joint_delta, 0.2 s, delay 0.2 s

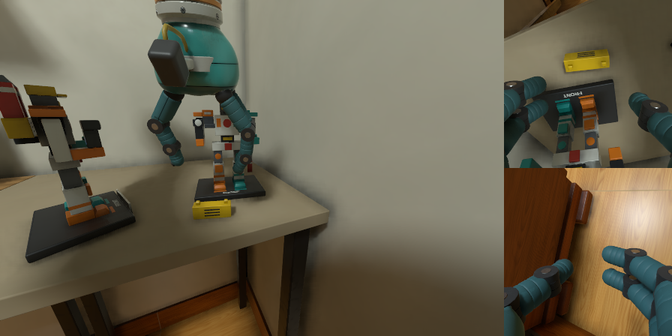R joints 41 -11 146 44 86 23 88, -127 -243 275, -62 -1 -78, 52 74 -42, 25, tips 0 -22 145, 12 21 147, -12 21 147. L joints 128 70 -88 140 -93 84 -158, 392 153 880, 24 11 -96, -25 97 4, 73, tips 0 46 145, 12 -45 147, -12 -44 147. Torso joints 370. Base. Head 16 17. Camera 183 26 938, 92 27 -29, 28 -96 0

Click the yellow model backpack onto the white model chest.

R500500501501501500499501t500501500i500500500m500500500 L479487465504450478522501t500500501i500501500m500500500 B500500500 E500500
